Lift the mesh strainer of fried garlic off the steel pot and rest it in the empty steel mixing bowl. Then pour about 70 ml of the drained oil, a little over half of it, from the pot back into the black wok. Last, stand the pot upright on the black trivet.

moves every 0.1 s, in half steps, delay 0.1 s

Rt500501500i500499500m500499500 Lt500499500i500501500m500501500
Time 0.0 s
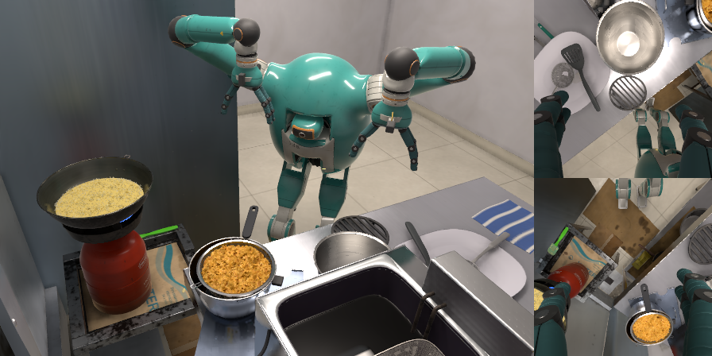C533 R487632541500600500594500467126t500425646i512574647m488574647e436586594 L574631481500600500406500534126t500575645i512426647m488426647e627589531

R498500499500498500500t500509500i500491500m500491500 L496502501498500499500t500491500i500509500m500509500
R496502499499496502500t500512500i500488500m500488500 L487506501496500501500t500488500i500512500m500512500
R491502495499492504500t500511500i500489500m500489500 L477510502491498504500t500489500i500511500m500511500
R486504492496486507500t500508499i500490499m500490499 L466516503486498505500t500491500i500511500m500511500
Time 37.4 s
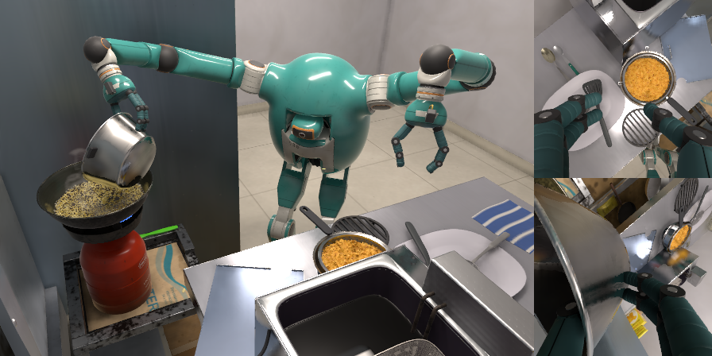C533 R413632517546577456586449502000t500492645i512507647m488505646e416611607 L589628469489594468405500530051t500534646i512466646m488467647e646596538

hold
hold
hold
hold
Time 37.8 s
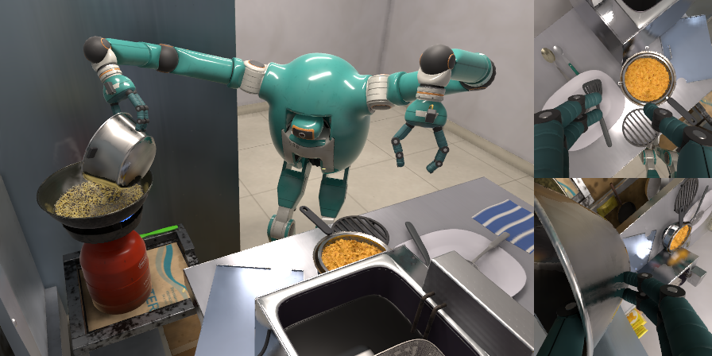C533 R413632517546577456586449502000t500492645i512507647m488505646e416611607 L589628469489594468405500530051t500534646i512466646m488467647e646596538

hold
hold
hold
hold
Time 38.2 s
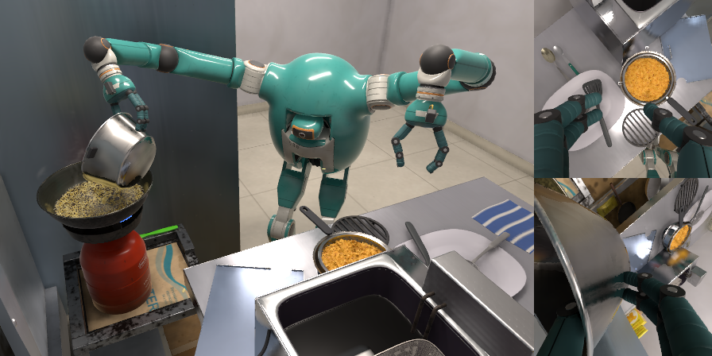C533 R413632517546577456586449502000t500492645i512507647m488505646e416611607 L589628469489594468405500530051t500534646i512466646m488467647e646596538

hold
hold
hold
hold
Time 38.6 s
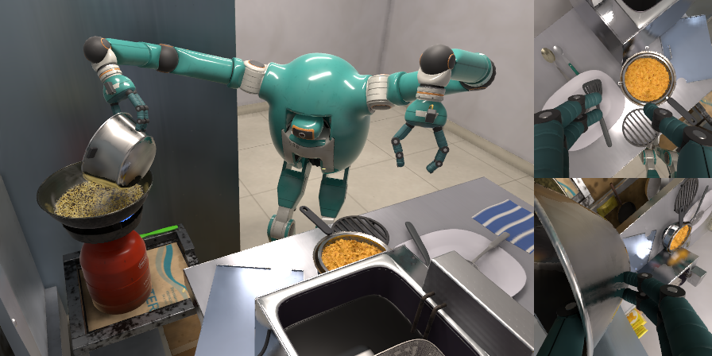C533 R413632517546577456586449502000t500492645i512507647m488505646e416611607 L589628469489594468405500530051t500534646i512466646m488467647e646596538

hold
hold
hold
R504500499499500502500
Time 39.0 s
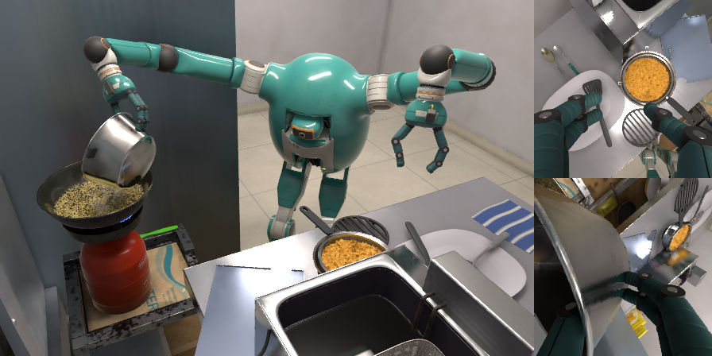C533 R413632517546577456586449502000t500492645i512507647m488505646e416611607 L589628469489594468405500530051t500534646i512466646m488467647e646596538

R507502498501500504500
R511508497502500509500
R516512496503500513500
R522520494505500518500
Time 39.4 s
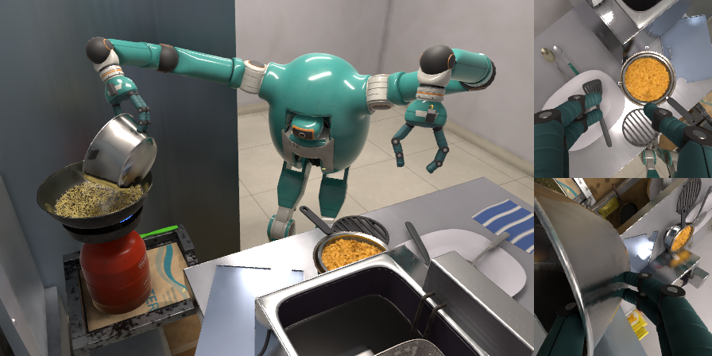C533 R415634516543579457588452502000t500492645i512507647m488505646e416611607 L589628469489594468405500530051t500534646i512466646m488467647e646596538

R529524491508500523500
R536526491510500525500
R541524493509500527500
R547522496511500530500
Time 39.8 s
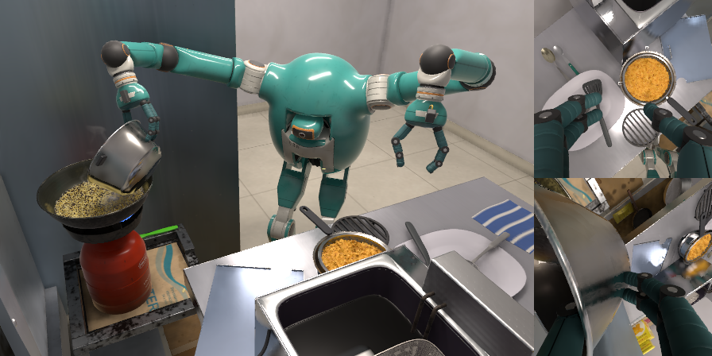C533 R421640514530588462595467499000t500492645i512507647m488505646e416610607 L589628469489594468405500530051t500534646i512466646m488467647e646596538

R549516501512500532500
R550508505510500532500e513474489
R551504510510500532500e514476485
R555500513509500534500e517478478
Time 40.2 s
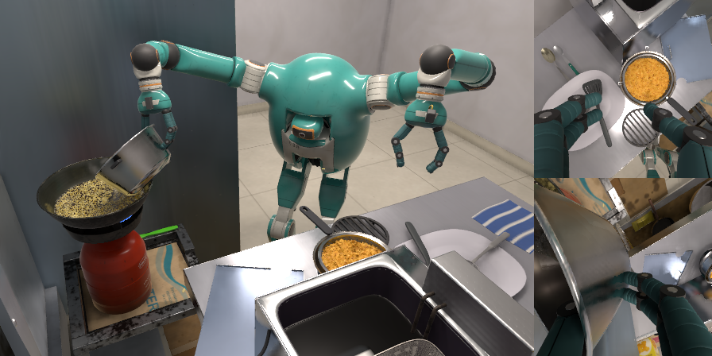C533 R431644515509595470599489497000t500492645i512507647m488505646e419606604 L589628469489594468405500530051t500534646i512466646m488467647e646596538

R559500512509496534500e520478472
R559506510509492534500e523478469
R558514508508488533500e524484465
R557518503506482531500e524488465
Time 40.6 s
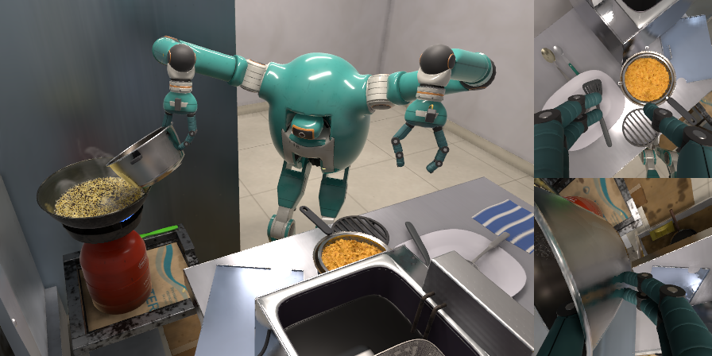C533 R443645517487596476599514502000t500492645i512507647m488505646e423602598 L589628469489594468405500530051t500534646i512466646m488467647e646596538

R556524501505478528500e522494467
R552526498503476526500e521494468
R551528497504474524500e521496468
R551530497503472526500e524496467
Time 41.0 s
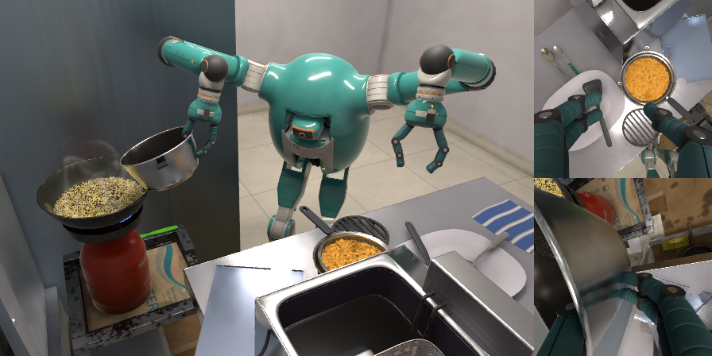C533 R455651517473593476593532519000t500492645i512507647m488506646e428601590 L589627469489594468405500530051t500534646i512466646m488467647e646596538

R552534498501472525500e526496466
R555532496501472525500
R556530499501470525500
R560528502501470521500
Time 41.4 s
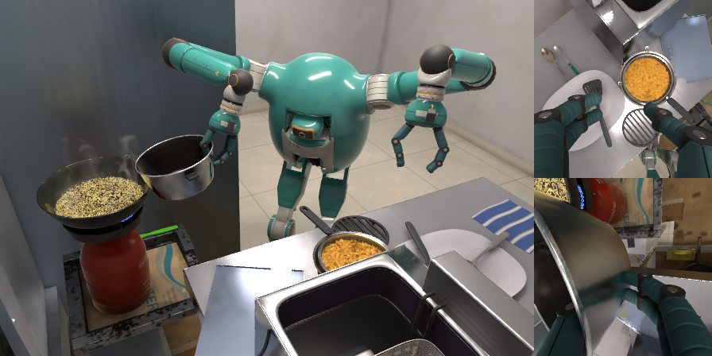C533 R466658516463588471580546538000t500492645i512507647m488506646e434601582 L589628469489594468405500530051t500534646i512466646m488467647e646596538

R562524507499470518500
R572520511498470514500
R581516516497468512500
R588512520496464507500e536490475
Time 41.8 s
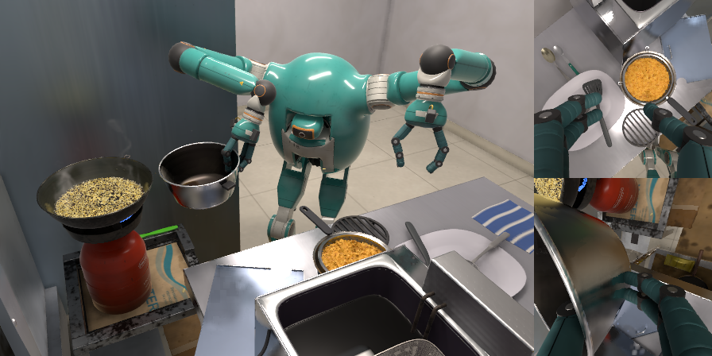C533 R480664517461584462564554555000t500492645i512507647m488506646e440602575 L589628469489594468405500530051t500534646i512466646m488467647e646596538

R591508523495464505500e538490475
R595508524495464505500e541492472
R595508524495464503500e541496472
R593506523497464503500e545494473
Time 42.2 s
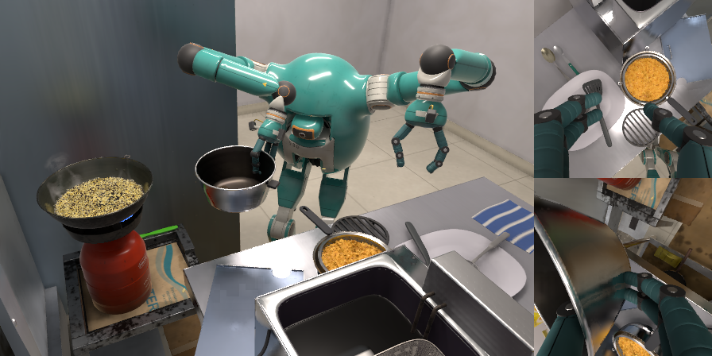C533 R501666521471582451545557569000t500492645i512507647m488507646e449600569 L589627469489594468405500530051t500534646i512466646m488467647e646596538

R589506524497466503500e547496473
R591506523495466503500e551498472
R593508523495464503500e551502472
R591506523495462503500e552500477
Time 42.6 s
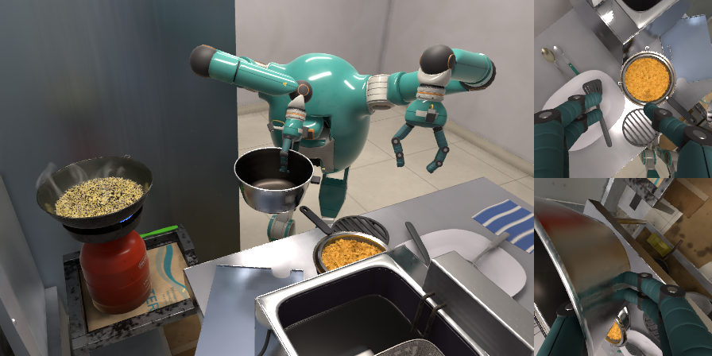C533 R521669526484581444525558577000t500492645i512507647m488507646e460601563 L589628469489594468405500530051t500534646i512466646m488467647e646596538

R585508521496464501500e546498482
R576508517496466501500e538504483
R565506512496466501500e530506488
R558506508496464501500e517508490
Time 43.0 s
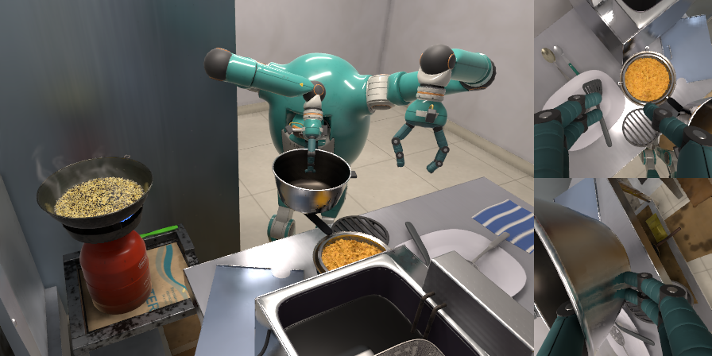C533 R539671530499580441503559580000t500492645i512507647m488507646e469602559 L589628469489594468405500530051t500534646i512466646m488467647e646596538

R553506504496462499500e508508494
R545508502496462499500
R539506500498464499500
R540506498498464499500
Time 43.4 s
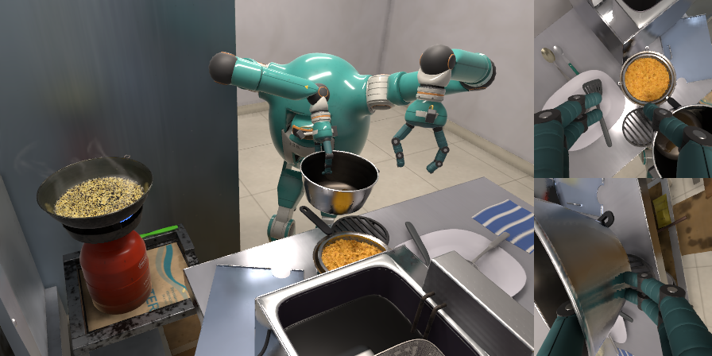C533 R551673531516580442480560578000t500492645i512507647m488507646e470604558 L589628469489594468405500530051t500534646i512466646m488467647e646596538

R540506498496464499500
R535510499496466499500
R530514498498472499500
R523524498498476499500
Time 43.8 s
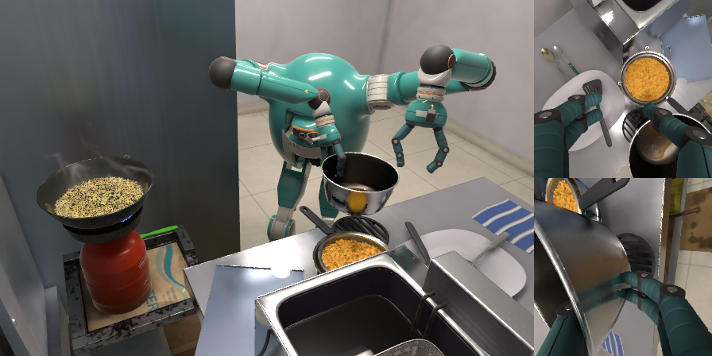C533 R559675530530580448461559570000t500492645i512507647m488507646e471608557 L589628469489594468405499530051t500534646i512466646m488467647e646596538

R519532499497482497500
R513542499497488497500
R508548500499492498500
R502550501
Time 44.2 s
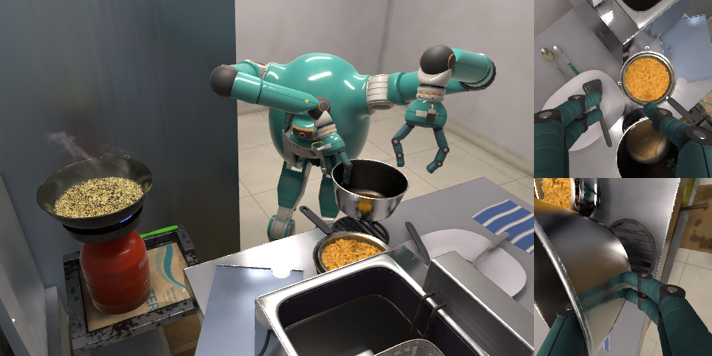C533 R563684530536580452453559565000t500492645i512507647m488507646e471615554 L589628469489594468405499530051t500534646i512466646m488467647e646596538

R500546500
R500538500
R499528502
R499518502
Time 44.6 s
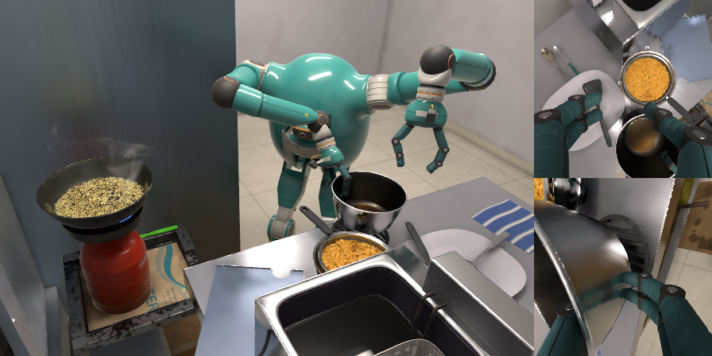C533 R563694530536581453452559565000t500492645i512507647m488507646e472621553 L589628469489594468405499530051t500534646i512466646m488467647e646596538

R499510502497500497500
R500504500
R500500500497500497500
hold
